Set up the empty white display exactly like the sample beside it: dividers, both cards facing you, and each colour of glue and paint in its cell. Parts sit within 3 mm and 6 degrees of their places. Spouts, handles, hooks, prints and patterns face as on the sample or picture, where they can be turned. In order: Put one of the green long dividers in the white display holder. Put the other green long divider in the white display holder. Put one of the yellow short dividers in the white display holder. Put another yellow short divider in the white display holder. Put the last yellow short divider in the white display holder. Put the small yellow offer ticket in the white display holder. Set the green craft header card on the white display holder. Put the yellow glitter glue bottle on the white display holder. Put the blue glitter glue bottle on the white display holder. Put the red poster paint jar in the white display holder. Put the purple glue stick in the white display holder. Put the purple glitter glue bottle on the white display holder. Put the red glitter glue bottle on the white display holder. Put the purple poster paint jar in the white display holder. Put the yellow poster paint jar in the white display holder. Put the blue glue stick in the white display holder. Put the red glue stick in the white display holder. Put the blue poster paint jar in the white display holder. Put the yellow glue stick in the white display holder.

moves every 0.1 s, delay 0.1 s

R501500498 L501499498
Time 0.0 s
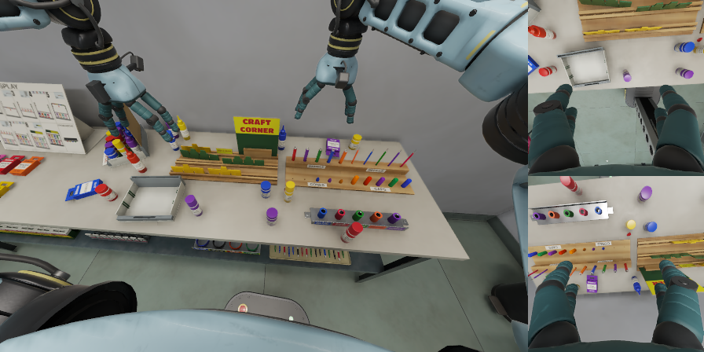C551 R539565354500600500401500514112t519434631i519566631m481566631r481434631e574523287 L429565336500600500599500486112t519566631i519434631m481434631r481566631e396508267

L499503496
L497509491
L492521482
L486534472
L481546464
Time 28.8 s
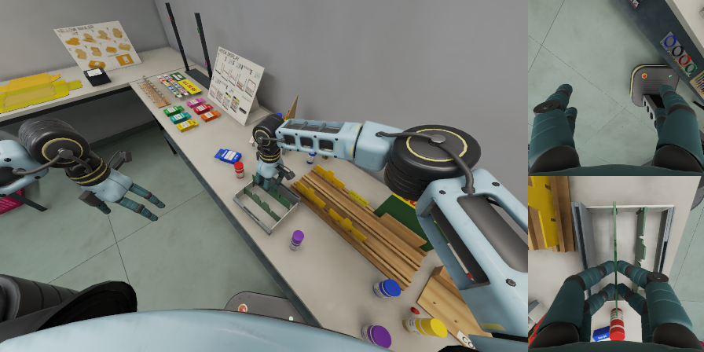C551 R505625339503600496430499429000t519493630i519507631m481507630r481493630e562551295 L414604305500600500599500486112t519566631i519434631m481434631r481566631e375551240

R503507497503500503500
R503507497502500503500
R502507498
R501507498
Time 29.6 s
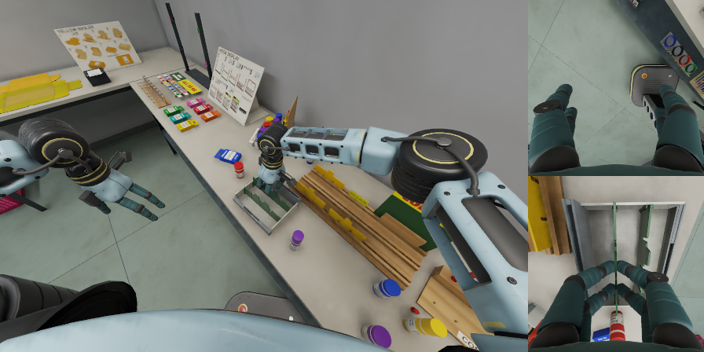C551 R506630338499600499430499429000t519493630i519507631m481507630r481493630e566552295 L414604305500600500599500486112t519566631i519434631m481434631r481566631e375551240

R501507499
R501507499501500500500
R501508499
R500508498
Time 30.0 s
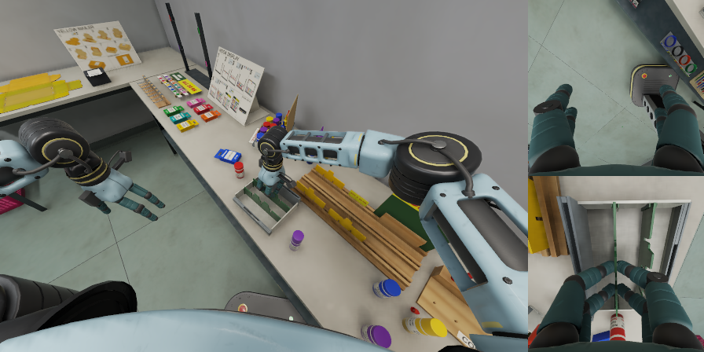C551 R506632338499600499429499429000t519493630i519507631m481507630r481493630e565554295 L414604305500600500599500486112t519566631i519434631m481434631r481566631e375551240

hold
hold
R501501499
hold
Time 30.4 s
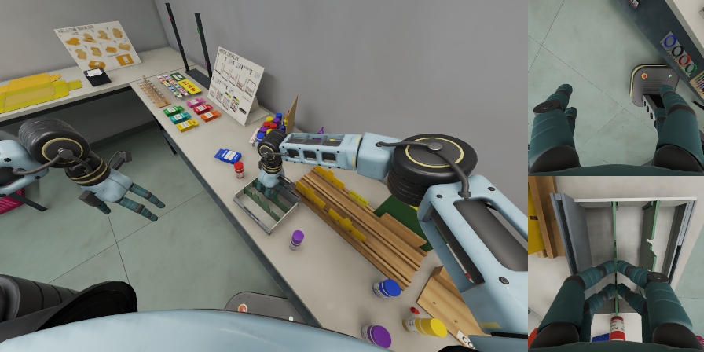C551 R506634338499600500429499429000t519493630i519507631m481507630r481493630e565555295 L414604305500600500599500486112t519566631i519434631m481434631r481566631e375551240

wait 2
Rt500506497i500490495m500490495r500510495
R501500499t500501500i500499500m500499500r500501500
R501499499t500498500i500502500m500502500r500498500
R501498499t500496500i500504500m500504500r500496500
R501492499t500491500i500510500m500509500r500491500
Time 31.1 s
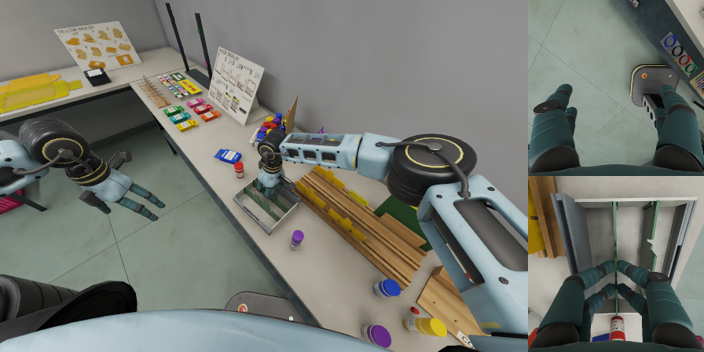C551 R506634338499600500430499429000t519492631i519508631m481509631r481492631e565555295 L414605306500600500599500486112t519566631i519434631m481434631r481566631e375551240

R504484499t500486500i500515499m500514500r500486500
R517475501500501500500t500490500i500511500m500510500r500489500
R534471504500503500500t500495500m500506500
R553475507500504500500
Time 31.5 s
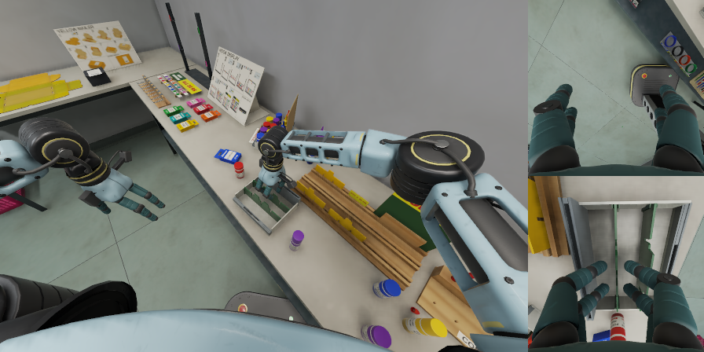C551 R507631338499600500429499429025t519479631i519520631m481520631r481480631e567553295 L414605305500600500599500486112t519566631i519434631m481434631r481566631e375551240

R566482509499505500500
R573491509499505500500
R572497509499505500500
R559503507
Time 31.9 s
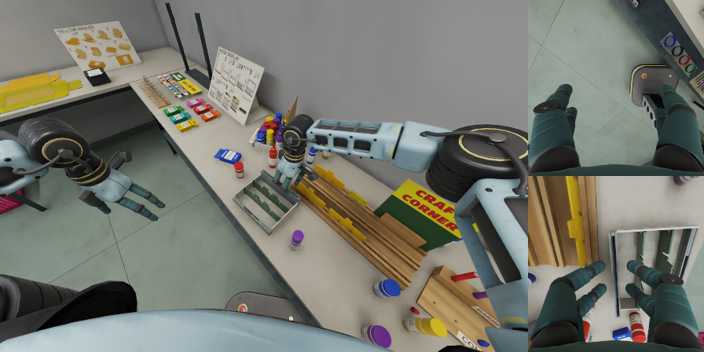C551 R524625341499600500426499432027t519478631i519522631m481522631r481478631e580548292 L414604305500600500599500486112t519566631i519434631m481434631r481566631e375551240

R542507504500503499500
R525509502
R513508501
R506506500
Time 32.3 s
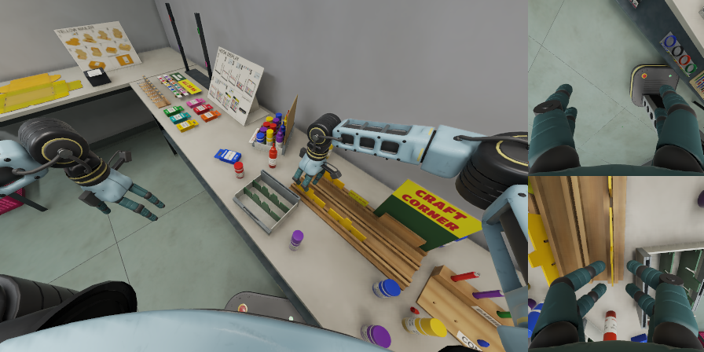C551 R539626343499600499424499435027t519478631i519522631m481522631r481478631e589549289 L414604305500600500599500486112t519566631i519434631m481434631r481566631e374551240

hold
hold
hold
hold
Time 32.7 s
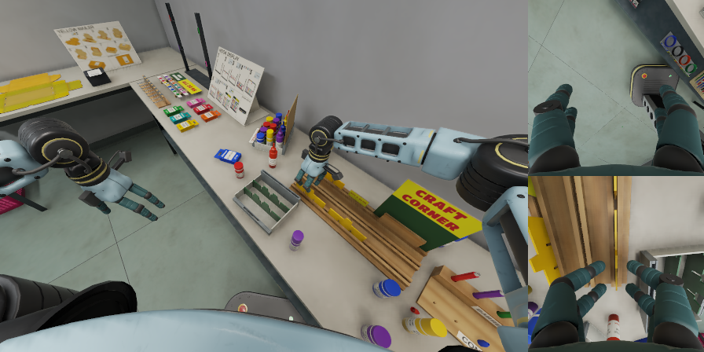C551 R540628343500600500424500435027t519478631i519522631m481522631r481478631e589550288 L414604305500600500599500486112t519566631i519434631m481434631r481566631e374551240

R500506499t500504500i500495500m500496500r500504500
R500511499501500500500
R500515499t500504500i500495500m500496500r500504500
R500514499t500504500i500495500m500496500r500504500
R500510499t500504500i500495500m500496500r500504500
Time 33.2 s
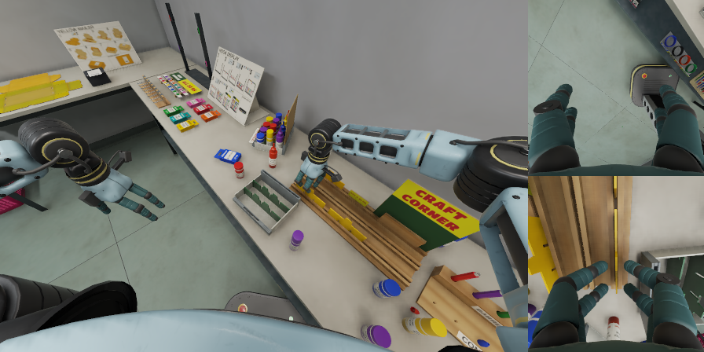C551 R540630343500600500424500435019t519482631i519518631m481518631r481481631e589551289 L414604305500600500599500486112t519566631i519434631m481434631r481566631e375551240

Rt500504500i500495500m500496500r500504500
Rt500504500i500495500m500496500r500504500
Rt500504500i500495500m500496500r500504500
Rt500504500i500495500m500496500r500504500
